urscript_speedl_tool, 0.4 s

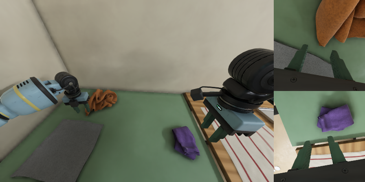R 234 284 150, -1 100 -6, 5 6 100, 36. L -321 429 359, 1 100 0, 99 -1 12, 49. Base. Head 0 38. Camera 1324, 0 62 79, 100 0 0

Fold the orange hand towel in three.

speedl(in_tool([0.002, 0.002, -0.004, 0.00, 0.00, 0.00]), a=5) # right
rq_move(172) # right
speedl(in_tool([0.005, 0.004, 0.005, 0.00, 0.00, 0.00]), a=5) # left
rq_move(141) # left
set_base([0.000, 0.000, 0.000])
set_head([0.00, 0.00])
